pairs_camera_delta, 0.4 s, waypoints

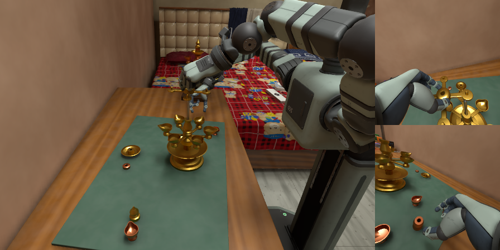R 48 -67 1042, 6 100 0, -99 6 -13, 27, tips 12 11 105, 13 66 106, 5 36 62, -8 34 56. L 4 -108 658, -23 50 84, 92 -16 35, 15, tips 13 -19 104, 13 -56 106, 6 -38 52, -8 -36 47. Base. Camera 547, 2 -87 -50

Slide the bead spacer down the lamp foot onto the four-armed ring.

R: position x=-1 y=+0 z=-1 rotation rx=+0.2 ry=+0.1 rz=+0.1 grip=+1 thumb thumb_x=+0 thumb_y=+0 thumb_z=+0 index index_x=+0 index_y=-1 index_z=+0 middle middle_x=+0 middle_y=+0 middle_z=+0 ring ring_x=+0 ring_y=+0 ring_z=-1 | L: position x=+9 y=-5 z=+22 rotation rx=+0.0 ry=+0.3 rz=+0.0 grip=-14 thumb thumb_x=+3 thumb_y=-18 thumb_z=-5 index index_x=+3 index_y=+17 index_z=-6 middle middle_x=+0 middle_y=+0 middle_z=+1 ring ring_x=-1 ring_y=-1 ring_z=-1 | base forward=+0 left=+0 turn_left=+0.0
